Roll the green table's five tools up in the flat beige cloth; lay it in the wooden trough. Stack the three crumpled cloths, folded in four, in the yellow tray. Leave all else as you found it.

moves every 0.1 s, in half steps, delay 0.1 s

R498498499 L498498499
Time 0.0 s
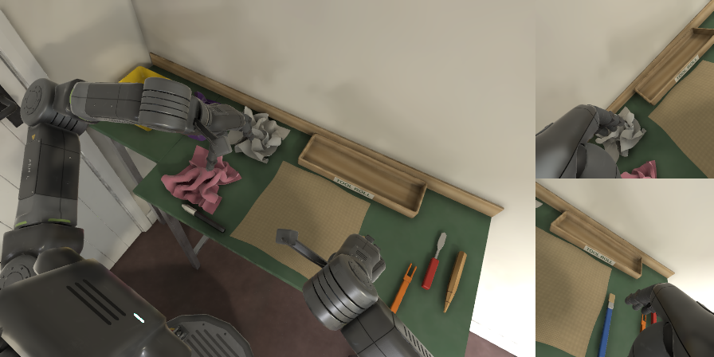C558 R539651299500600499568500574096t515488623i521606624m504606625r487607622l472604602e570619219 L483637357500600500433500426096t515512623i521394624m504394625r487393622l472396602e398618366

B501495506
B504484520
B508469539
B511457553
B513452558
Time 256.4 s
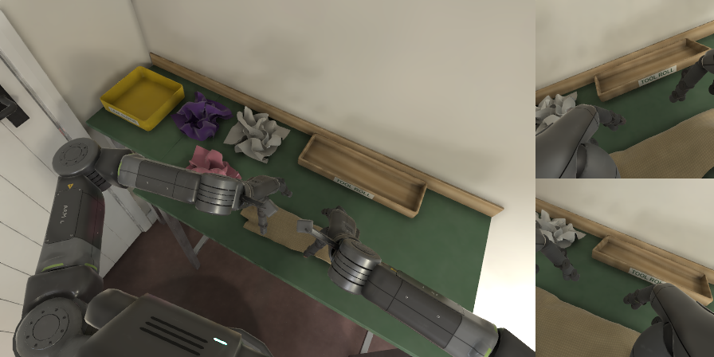C558 R534675326470594517549500587096t515488623i524605625m507606625r490541566l479539560e594617242 L509675340530594483451500413096t515512623i524394624m507394625r490460566l478461559e407642348

hold
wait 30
R498506499500500497500 L498506499
R499514502 L500514500503500502500
R499526502501498496500 L502526501505500504500
R500534503500498493500 L502534501505500504500
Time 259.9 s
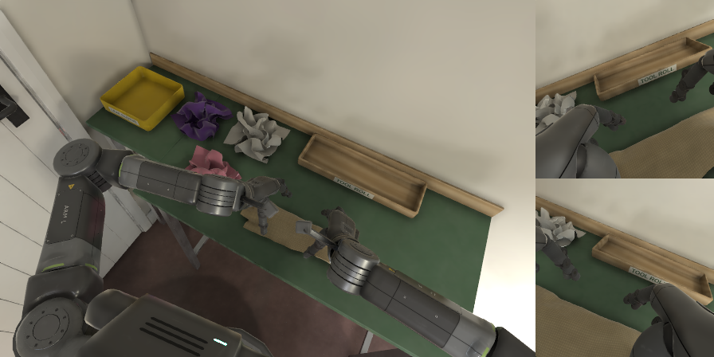C558 R534677326472594517549499587096t515488623i524605625m507606625r490541566l479539560e594619244 L509677340529594485451501413096t515512623i524394624m507394625r490460566l478461559e407643348

R499538502500498493500e497514518 L502540501505500504500
R498538503499498494500e497514518 L502538501
R499534502e497516513 L502536501503500502500
R500532500501500498500e501520508 L500532500
R500524500e500516507 L498524499
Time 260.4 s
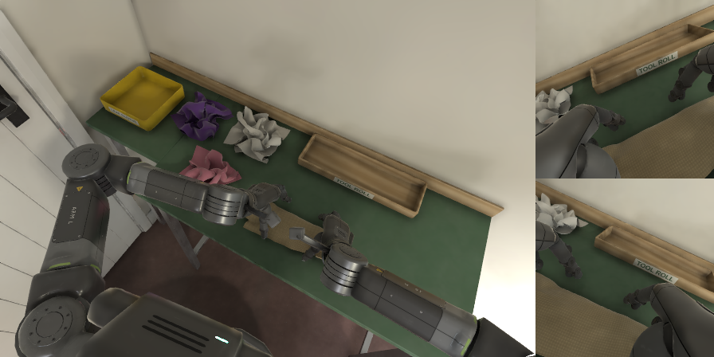C558 R534687327475596516548497588096t515488623i524605625m507606625r490541566l479539560e593623247 L510687341527596487451502413096t515512623i524394624m507394625r490460566l478461559e408648348

R498518499 L498516499
L498506499
R500502497
hold
hold
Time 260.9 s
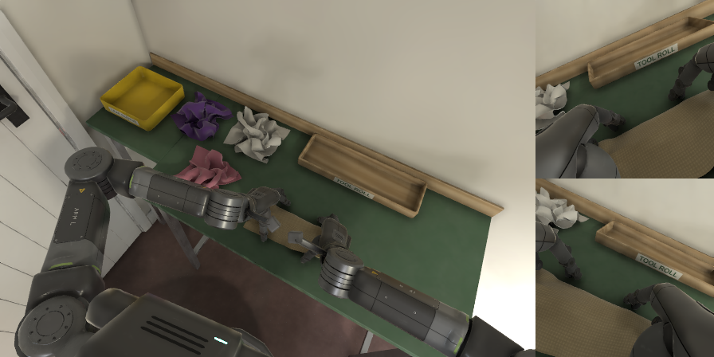C558 R534690327476596517548497588096t515488623i524605625m507606625r490541566l479539560e593624248 L510690341527596488451502413096t515512623i524394624m507394625r490460566l478461559e408649347

hold
Rt500510502i500495501m500495500 Lt500491501i500504501m500504500
Rt500516502i500489501m500490500 Lt500486501i500510501m500510500
Rt500517501i500489500m500488500 Lt500485501i500512501m500512500
Rt500512500i500493499m500488500 Lt500487500i500512500m500512500
Rt500511500i500493499m500488500 Lt500487500i500511500m500512500
Rt500509500i500489500m500488500 Lt500486500i500511500m500512500
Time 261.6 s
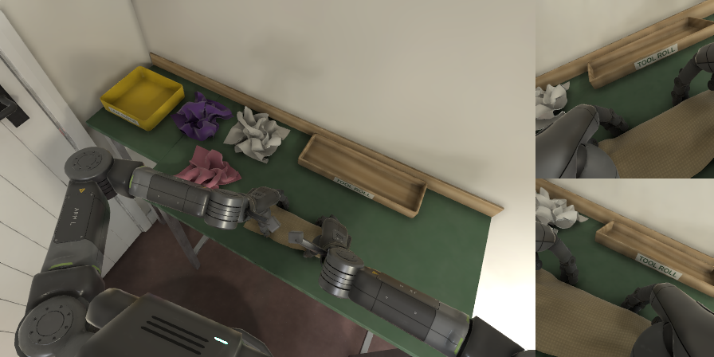C558 R534690327476596517548497588070t515507624i524592625m506592625r490541566l479539560e593624248 L510690341527596488451502413072t515494624i524409626m507408625r490460566l478461559e408649347

Rt500509500i500488500m500488500 Lt500492500i500512500m500512500
Rt500501500i500488500m500488500 Lt500494500i500499500m500512500
Rt500501500i500497500m500500499 Lt500495500i499500500m500501500
Rt500507500m500499499r500500499 Lt500489499i499502500m500502499r500500498l501499499
Rt500515500i499497500m500497499r500500497l500500497 Lt501483498i499506499m500505498r500500497l501499497
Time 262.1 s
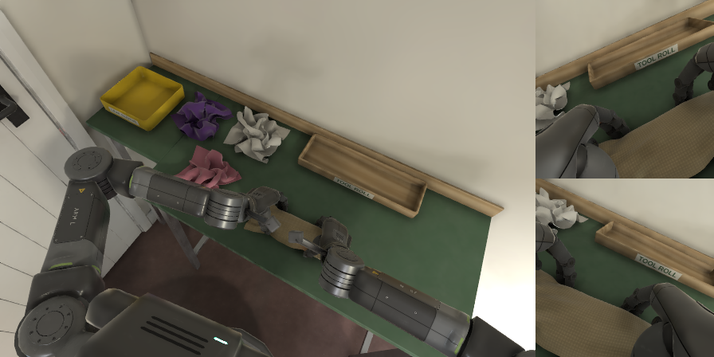C558 R534690327476596517548497588065t515504624i524585626m507584625r490541566l479539560e593624248 L510690341527596488451502413061t515491625i524414626m507415626r490460566l478461559e408649347

Rt500519499i499493500m500493499l501500497 Li500507500
Rr500500497 Lt501484499m500508499r500500497
Rr500500497l501501497 Li500508500r500500497l500500498
Ll500500498
Rr500500497 Lt501485498r500500497l500500498
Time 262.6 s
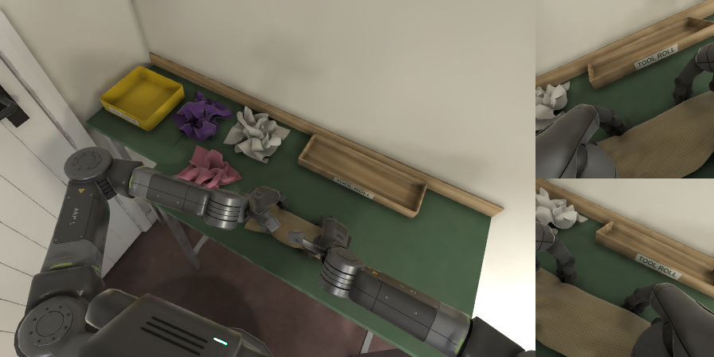C558 R534690327476596517548497588064t516507624i524587625m507586625r490541562l479540556e593624248 L510690341527596487451502413059t515488624i524414625m507415625r490460561l479460555e408649347

Rr500500497l500500498 Lr500499497l500499498
Rl500500498 Li499508500l500499498
Rr500501497l500500498 Lm499507499r500499498l500499498
Rl500501498 Lr500499498l500499498
hold
Rr499501498 Lr500499499
Rl500501499 Lr500499499
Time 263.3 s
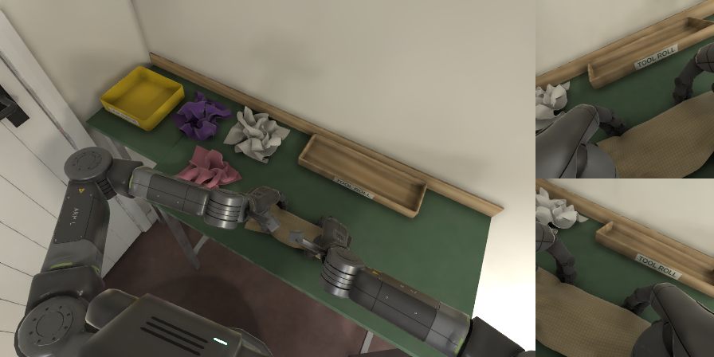C558 R534690327475595517548497588064t516507624i524587625m507586625r490542556l478542551e593624248 L510690341527596487451502413058t515488624i523414625m506415625r490458556l478458551e408649347

Rr499501499
Rr500501499 Lr499499499
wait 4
R498496499 L501496498
R498492499 L500492500
R500486500 L500486500
R500484500t500515499i500491500m500492499 L500484500t500485499i500508500m500508499
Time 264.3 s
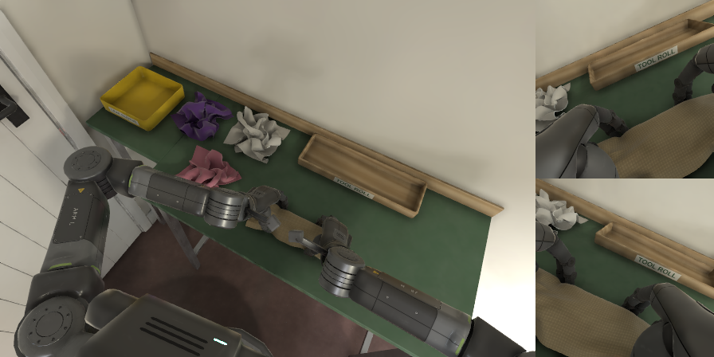C558 R534689327475595517548497588061t516510624i524586626m507585625r490543556l478542551e593624248 L510688341527596488451502413056t516486624i523415625m506416625r490457556l478458551e408649347

R500482500t500515499m500492499 L501482498i500509500
R500480500t500512498i500491499m500492499 L500482500t500489498i500508499m500507499
R500482500t500509499i499492499m500492500 L500484500t500492498i500507499m500507499
R500486500t500508499i499492499m500492500 L500488500501500498500t500493498i500507499m500507499
Rt500507499i500494499m500493499 L500492500t500494499
